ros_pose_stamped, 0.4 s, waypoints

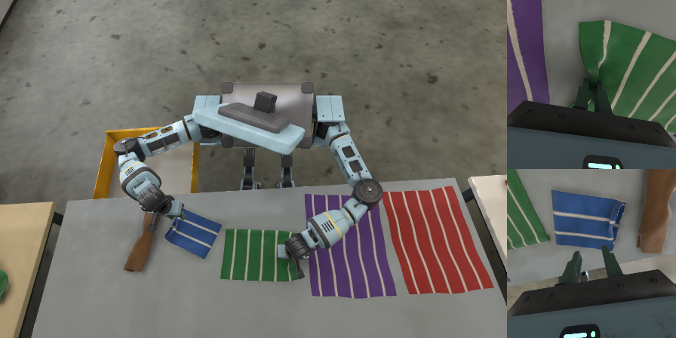R 469 -342 957, -1 10 -99, -3 -99 -10, 38. L 581 102 813, 0 -6 -100, 2 -100 6, 11. Base. Camera 776 23 2000, -45 -7 -89, -4 100 -5
right_pose: {position: {x: 0.4695, y: -0.3425, z: 0.9573}, orientation: {x: -0.999, y: 0.013, z: 0.003, w: 0.052}}
right_gripper: {position: 0.0379}
left_pose: {position: {x: 0.5806, y: 0.1018, z: 0.8134}, orientation: {x: 0.999, y: 0.007, z: -0.002, w: 0.031}}
left_gripper: {position: 0.0113}
base: {forward: 0.0000, left: 0.0000, turn_left: 0.000}

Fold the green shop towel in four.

right_pose: {position: {x: 0.4701, y: -0.3425, z: 0.9570}, orientation: {x: -0.999, y: 0.013, z: 0.003, w: 0.052}}
left_pose: {position: {x: 0.5803, y: 0.0964, z: 0.8105}, orientation: {x: 0.999, y: 0.008, z: -0.004, w: 0.035}}
left_gripper: {position: 0.0041}
base: {forward: 0.0000, left: -0.0001, turn_left: 0.000}
